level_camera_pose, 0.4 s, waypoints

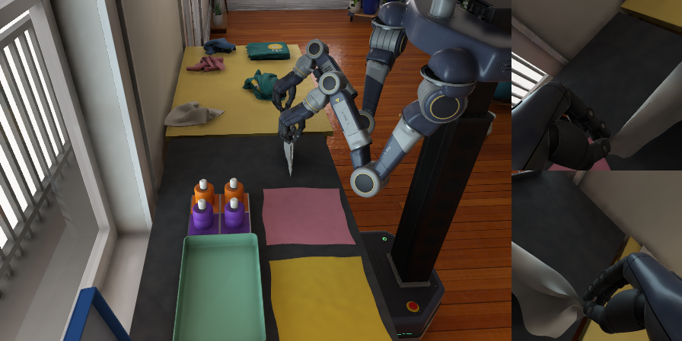R 103 702 1319, -1 100 0, -98 0 -20, 0, tips 18 42 124, 25 55 126, 6 51 124, -10 43 56, -22 42 51. L 114 701 1115, 0 100 0, 100 0 -10, 1, tips 15 -33 124, 23 -46 124, 6 -51 126, -10 -40 65, -22 -39 59. Base. Camera 848, 0 60 80, 100 0 0
R526675580499600500402500480000t500500500i500500500m500500500r500500500l500500500 L529675529500600500600500490001t500500500i500500500m500500500r500500500l500500500 B500500500

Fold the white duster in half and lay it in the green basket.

Rt498512495i497491497m500496498 L529675529500600500600500490000t501497499i501499501m500501500r500500499l500500499
